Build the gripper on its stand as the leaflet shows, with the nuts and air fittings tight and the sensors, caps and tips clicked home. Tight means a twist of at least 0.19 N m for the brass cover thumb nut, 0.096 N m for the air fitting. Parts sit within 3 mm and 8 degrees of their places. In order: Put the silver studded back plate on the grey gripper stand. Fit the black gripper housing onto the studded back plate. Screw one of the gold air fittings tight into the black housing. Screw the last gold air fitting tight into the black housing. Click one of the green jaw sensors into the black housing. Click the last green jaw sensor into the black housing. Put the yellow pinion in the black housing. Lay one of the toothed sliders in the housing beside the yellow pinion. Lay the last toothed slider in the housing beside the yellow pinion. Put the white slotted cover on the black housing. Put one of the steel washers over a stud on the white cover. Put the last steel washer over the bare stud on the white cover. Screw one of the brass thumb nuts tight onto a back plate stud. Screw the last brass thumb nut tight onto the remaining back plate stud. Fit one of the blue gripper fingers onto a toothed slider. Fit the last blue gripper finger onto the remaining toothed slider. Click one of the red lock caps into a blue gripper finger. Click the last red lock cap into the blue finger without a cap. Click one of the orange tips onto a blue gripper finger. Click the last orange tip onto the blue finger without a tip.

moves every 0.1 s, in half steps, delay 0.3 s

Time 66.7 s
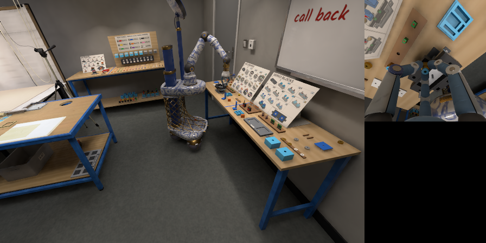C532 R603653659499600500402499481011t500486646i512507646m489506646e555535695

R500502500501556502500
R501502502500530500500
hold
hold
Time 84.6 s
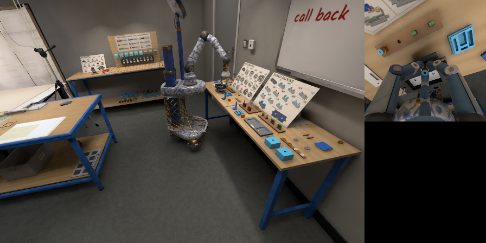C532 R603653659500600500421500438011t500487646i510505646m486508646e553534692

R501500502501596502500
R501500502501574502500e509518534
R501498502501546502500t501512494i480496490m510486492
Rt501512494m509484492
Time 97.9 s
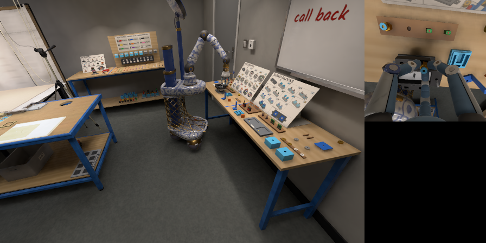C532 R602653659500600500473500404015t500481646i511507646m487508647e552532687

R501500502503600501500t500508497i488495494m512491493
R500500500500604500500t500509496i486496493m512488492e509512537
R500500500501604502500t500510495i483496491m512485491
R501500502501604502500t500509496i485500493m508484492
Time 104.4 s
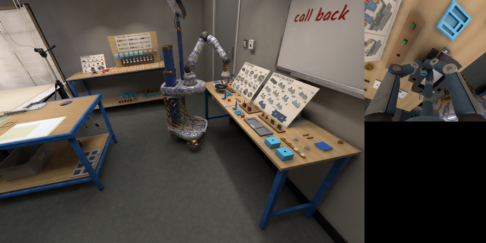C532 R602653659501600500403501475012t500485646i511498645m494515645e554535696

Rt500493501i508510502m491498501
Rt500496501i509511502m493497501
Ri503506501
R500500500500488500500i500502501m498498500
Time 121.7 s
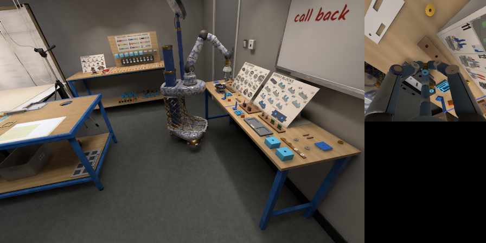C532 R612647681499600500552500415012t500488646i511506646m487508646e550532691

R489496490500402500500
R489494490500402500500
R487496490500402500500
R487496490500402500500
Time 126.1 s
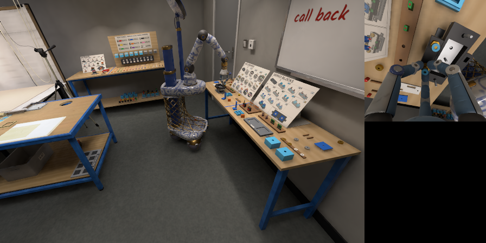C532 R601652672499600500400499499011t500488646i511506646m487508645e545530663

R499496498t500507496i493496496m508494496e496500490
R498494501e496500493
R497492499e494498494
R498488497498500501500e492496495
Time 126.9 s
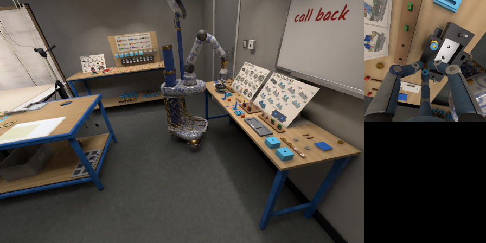C532 R600649672499600499400499499012t500487646i512506646m486508646e544530660

hold
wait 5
R504506500502500499500
R507512500
R504510500502500499500
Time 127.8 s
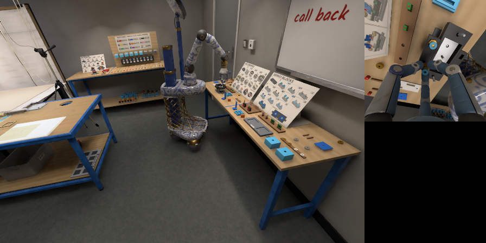C532 R600649672499600499400499499012t500487646i512506646m486508646e543529660

R501506502
R499504503
R498504501
R498504501
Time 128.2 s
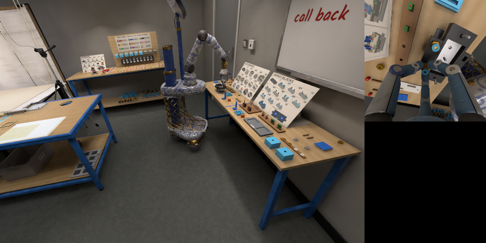C532 R601651672499600501400499499012t500487646i512506646m486508646e544530659

R498504501
hold
R500504500
hold
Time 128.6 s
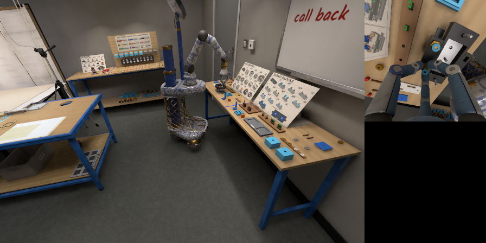C532 R601652672499600501400499499012t500487646i512506646m486508646e545531659

hold
hold
hold
hold
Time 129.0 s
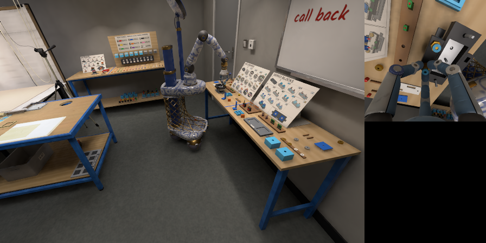C532 R601652672499600501400499499012t500487646i512506646m486508646e545531659

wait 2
R500500500500518500500
R500500500500540500500
R499498498500570500500
R499498498500594500500t499508496m509493494
R498498501500606500500t499509496i491495496m511492494
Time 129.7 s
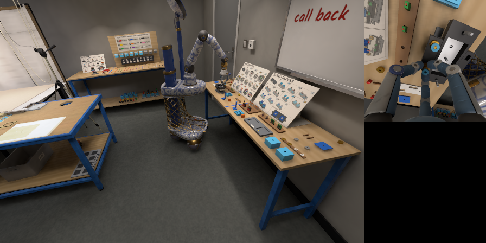C532 R601652672499600501400499509012t500487646i512506646m487508646e545531659

R498498501500610500500t499510495i489495495m512491493
R498498501500612500500t499511495i488494494
R498500501500612500500t499511495
R500500500500610500500
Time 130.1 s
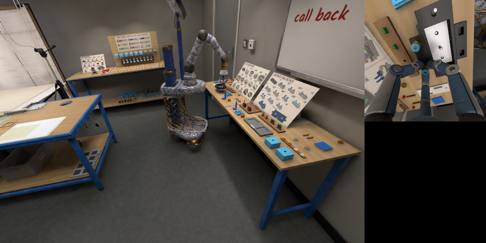C532 R600652672500600501431499572012t500487646i512506646m487508646e545530664

R500498500500610500500m512490493
R499498503501612502500
R499498503501612502500
R501498502500610500500
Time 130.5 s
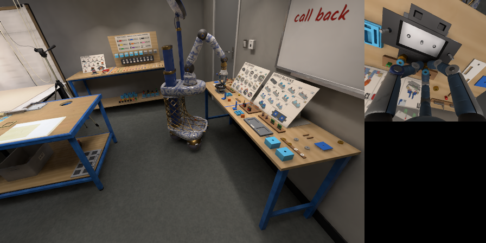C532 R600653672500600500509500600012t500488646i512506646m487508646e545529669

R501498502500610500500
R501500502500610500500
R501500502500612500500
R500498500502612499500
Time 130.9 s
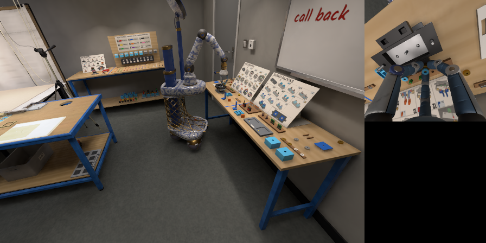C532 R600652673500600499581500559012t500488646i512506646m487508646e545528674

R500498500502610499500
R501498502501610502500
R501500502501610502500
R500500500500612500500
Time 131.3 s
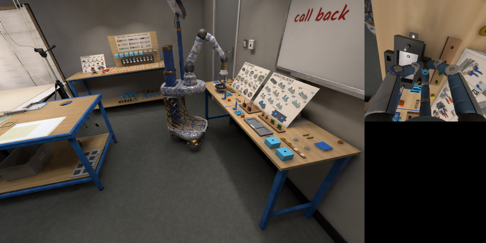C532 R600652673500600500598500478012t500488646i512506646m487508646e546528678

R500498500500612500500e503502528
R500498500500610500500
R502500499500610500500
R502500499501610502500
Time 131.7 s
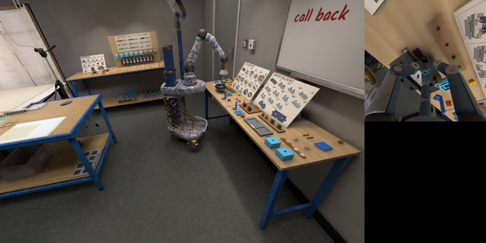C532 R600652673499600500548500412012t500488646i512506646m487508646e547529682

R500500500501610502500
R500500500501612502500
R499500498501612502500
R499498498499610503500
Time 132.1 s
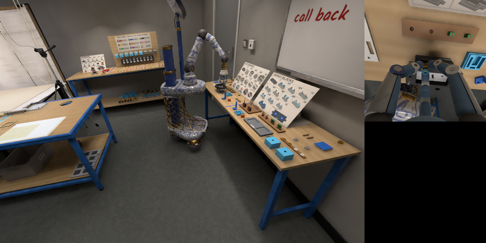C532 R601652672499600500466500406012t500488646i512506646m487508646e548530688

R497498499498610501500
R498500501498610501500i488495494m512490492
R498500501501606502500e504514537
R500500500501586502500e506518544
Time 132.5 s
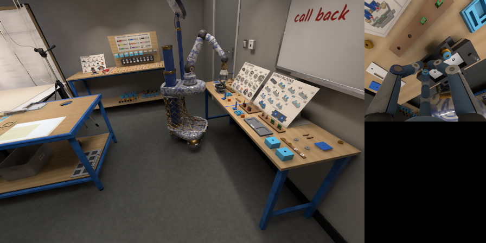C532 R601652672499600501407499464012t500488646i512506646m487508646e548531693

R500500500501562502500e507518545
R500500500500534500500
Rt500509495i490496495m510491493
Rt500510495i488495494m511490493
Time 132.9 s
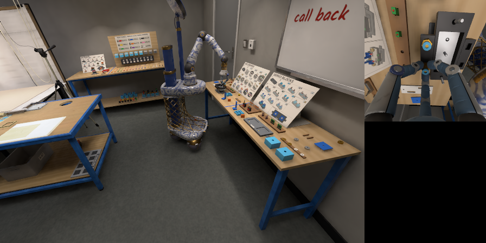C532 R600652672500600501406499534012t500488646i512506646m487508646e549533701

Rt500509495i490496495m510491493
Rt500507497i492498497m508492495
hold
hold
Rt500504498i496499498m504496497
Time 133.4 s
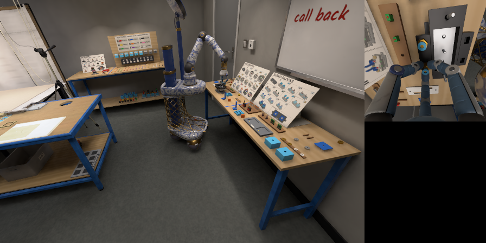C532 R600652672500600501410500543012t500487646i512507646m487508646e549535705

Rt500500499i499500500m501500500
Rt500499500i501500500m499500500
Rt500499500i501501500m499501500
Rt500498500i502501500m498501500
Rt500497500i502502500m497501500
Rt500493500i505503500m495502500
Rm497501500
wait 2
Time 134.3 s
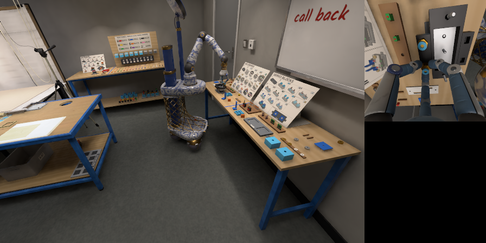C532 R600652672500600501410500543019t500483646i515508647m484510646e549535705

R500500500500488500500
R500500500500466500500
R500498500500438500500
R500498500499414498500
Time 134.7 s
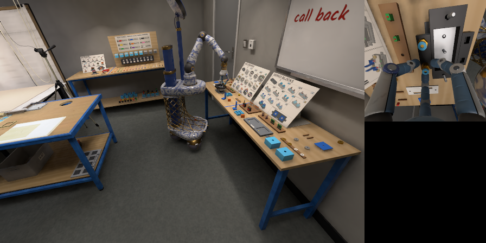C532 R600652672500600501409500541027t500478647i519511647m481511646e549535705

R500500500501398497500
R499500498499394498500
R500498500499392498500
R500498500501394497500
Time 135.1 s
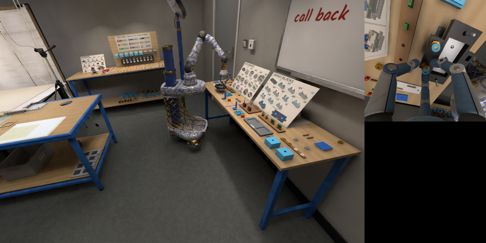C532 R601652672500600500401500490027t500478647i519511647m481511646e549533701

R500498500501394497500
R500500500499394498500
R500500500499392498500
R499500498499392498500
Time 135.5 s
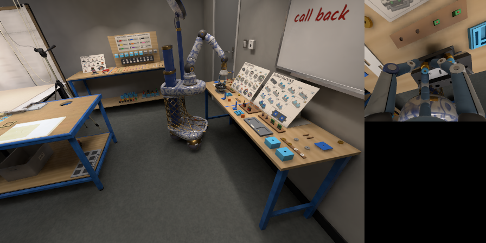C532 R600652672500600500440500420027t500478647i518511647m481511646e548531693

R499498498502394499500
R500498500502394499500
R502500499499394498500
R500500500499394498500
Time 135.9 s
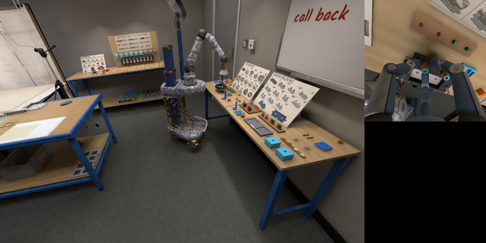C532 R600653672500600500518500402027t500478647i519510647m481511646e547529688

R500500500499392498500
R500500500499392498500
R500498500500394500500
R502500499500394500500
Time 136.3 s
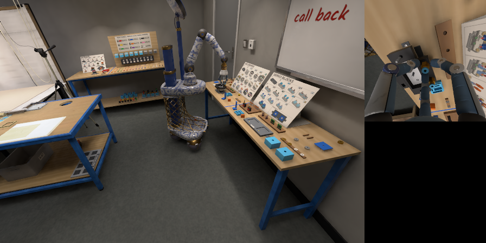C532 R600653672500600500584500446027t500478647i519510647m481511646e547529683

R500500500499392498500
R500500500499392498500
R499500498500394500500
R500500500498394501500
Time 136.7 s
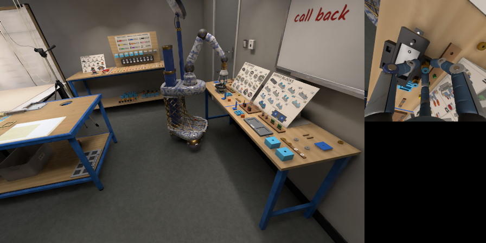C532 R601653672500600500597500525027t500478647i519510647m482510646e546529678

R500500500499394498500
R500500500499392498500
R499500498499392498500
R500500500500394500500
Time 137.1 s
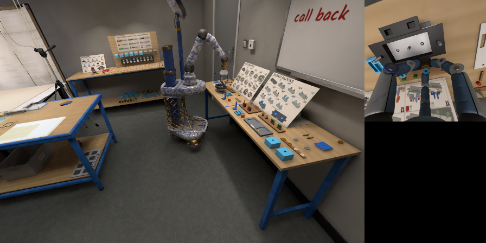C532 R601653672500600500548500588027t500478647i519510647m482510646e546529674

R500500500498394501500
R500500500497394499500
R500500500499398498500
R500500500500404500500
